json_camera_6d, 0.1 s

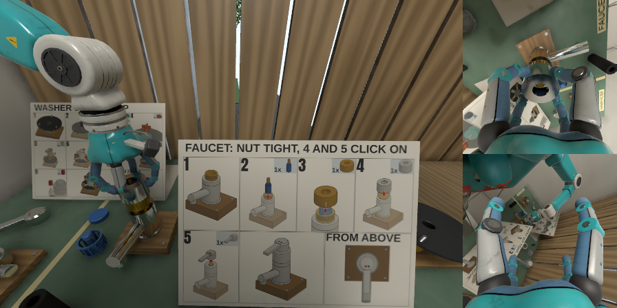R 178 -196 7, -90 33 28, -1 -67 74, 126, tips 0 -73 123, 72 0 123, 0 72 123, -72 0 123. L -200 63 334, -1 86 52, 35 49 -80, 47, tips 0 30 122, 29 0 122, 0 -30 122, -31 0 122. Base. Camera 395, 0 -85 -52
{"right": {"position": [0.178, -0.196, 0.007], "rotation": [-0.435, -0.667, -0.606, -0.011, -0.669, 0.743], "gripper": 0.126, "thumb": [0.000, -0.073, 0.123], "index": [0.072, 0.000, 0.123], "middle": [0.000, 0.072, 0.123], "ring": [-0.072, 0.000, 0.123]}, "left": {"position": [-0.200, 0.063, 0.334], "rotation": [0.936, -0.178, 0.305, 0.353, 0.486, -0.799], "gripper": 0.047, "thumb": [0.000, 0.030, 0.122], "index": [0.029, 0.000, 0.122], "middle": [0.000, -0.030, 0.122], "ring": [-0.031, 0.000, 0.122]}, "base": [0.000, 0.000, 0.000]}

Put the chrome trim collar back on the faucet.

{"right": {"position": [0.178, -0.196, 0.006], "rotation": [-0.434, -0.667, -0.606, -0.011, -0.668, 0.744], "gripper": 0.126, "thumb": [0.000, -0.073, 0.123], "index": [0.072, 0.000, 0.123], "middle": [0.000, 0.072, 0.123], "ring": [-0.072, 0.000, 0.123]}, "left": {"position": [-0.201, 0.069, 0.339], "rotation": [0.936, -0.180, 0.304, 0.353, 0.487, -0.799], "gripper": 0.032, "thumb": [0.000, -0.002, 0.103], "index": [-0.015, 0.000, 0.090], "middle": [0.000, 0.015, 0.091], "ring": [0.014, 0.000, 0.091]}, "base": [0.000, 0.000, 0.001]}
